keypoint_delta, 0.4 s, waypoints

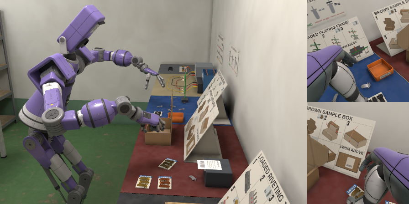R 3 597 1309, 16 90 40, 99 -14 -8, 44, tips 15 7 120, 15 87 121, 6 43 74, -10 41 66. L 8 575 1974, 12 94 -32, -97 18 17, 96, tips 15 12 123, 21 -106 124, 4 -106 125, -13 -107 122. Base. Camera 1586, 0 33 94, 100 0 0

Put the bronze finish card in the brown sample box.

R537578455507491519497510475t500500500m500501500r500500499 L534507403491489475491491475t500500500i500500500m500500500 B500500500
